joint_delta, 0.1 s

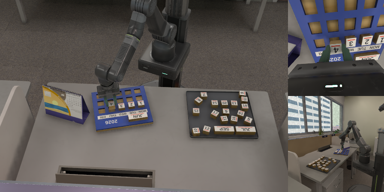R joints 5 44 78 7 58 -43, 596 -91 73, 2 10 -99, -56 83 8, 32. Torso joints 411. Base. Camera 1607 509 1448, -61 -25 -75, -39 92 1

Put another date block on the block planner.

R501506502501492498468 B500500500
